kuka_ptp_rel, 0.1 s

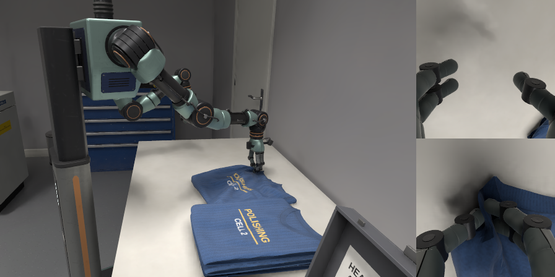R joints 41 -5 43 -4 -82 102, 618 -187 20, 3 -1 -100, -14 -99 0, 2, tips 0 -9 146, 12 6 148, -12 14 146. L joints 19 3 105 13 -115 124, 517 216 169, 15 -15 -98, 46 -86 21, 60, tips 0 39 146, 12 -38 147, -12 -38 146. Torso joints 791. Base. Camera -227 -1126 559, 51 81 -31, 85 -53 2

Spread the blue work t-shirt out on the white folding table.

R: GRIP(0.0)
L: GRIP(59.7)
